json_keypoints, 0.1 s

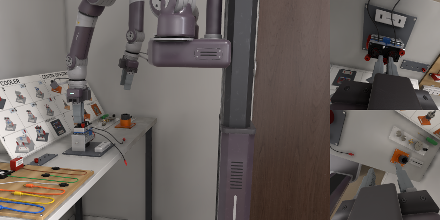R 322 -305 984, 24 -12 -96, 48 -85 22, 52. L 440 -35 878, 1 0 -100, 3 100 0, 12. Base. Camera -41 1166 1159, 12 -97 -19, -99 -12 1
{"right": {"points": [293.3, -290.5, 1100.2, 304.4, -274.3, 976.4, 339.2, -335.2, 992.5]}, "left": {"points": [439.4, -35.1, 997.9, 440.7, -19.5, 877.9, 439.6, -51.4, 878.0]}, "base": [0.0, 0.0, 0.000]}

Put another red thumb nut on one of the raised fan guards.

{"right": {"points": [293.3, -290.6, 1100.2, 304.4, -274.4, 976.4, 339.2, -335.3, 992.5]}, "left": {"points": [440.0, -35.3, 998.2, 446.3, -12.9, 878.2, 434.6, -58.4, 878.3]}, "base": [-0.1, -0.1, 0.000]}
